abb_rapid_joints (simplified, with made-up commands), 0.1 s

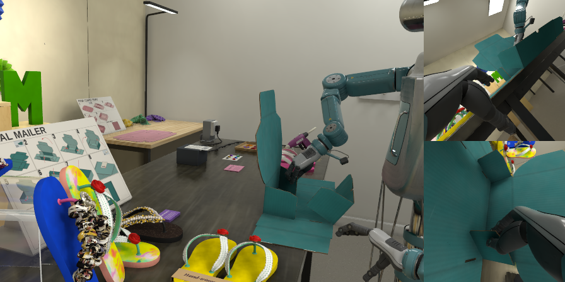R joints 85 14 -124 108 16 -63 65, 438 -20 959, 41 -29 -86, 59 81 1, 0, tips 15 39 123, 22 50 126, 7 50 123. L joints -43 31 15 85 -22 59 45, 227 366 898, 64 -39 -66, -56 35 -75, 96, tips 15 12 123, 21 -106 124, 4 -106 125. Torso joints 439. Base. Camera 294 1310 1337, 32 -93 -19, -94 -33 4
T_ROB_R: MoveAbsJ [85.4,13.8,-124.2,107.8,16.1,-63.2,65.2], v10, fine, tool0;
T_ROB_R: g_MoveTo 0.0;
T_ROB_R: Set_thumb [14.5,38.7,123.2];
T_ROB_R: Set_index [21.5,50.4,125.7];
T_ROB_R: Set_middle [6.7,49.7,123.0];
T_ROB_L: MoveAbsJ [-43.4,31.4,15.2,85.3,-21.9,58.9,44.5], v10, fine, tool0;
T_ROB_L: g_MoveTo 96.0;
T_ROB_L: Set_thumb [15.2,11.9,123.1];
T_ROB_L: Set_index [21.0,-106.0,124.1];
T_ROB_L: Set_middle [4.0,-106.1,125.2];
Set_torso [438.9];
Set_base [0.0,0.0,0.0];

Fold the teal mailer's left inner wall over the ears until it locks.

T_ROB_R: MoveAbsJ [84.4,13.9,-124.9,106.2,16.0,-61.4,65.2], v80, fine, tool0;
T_ROB_R: Set_thumb [20.0,71.9,105.4];
T_ROB_R: Set_index [17.6,24.2,111.1];
T_ROB_R: Set_middle [5.2,41.2,118.9];
T_ROB_L: MoveAbsJ [-35.7,26.9,11.8,72.2,-22.1,64.1,39.2], v600, fine, tool0;
T_ROB_L: Set_thumb [15.2,12.3,123.3];
T_ROB_L: Set_index [20.9,-106.0,124.3];
T_ROB_L: Set_middle [4.1,-106.0,125.1];
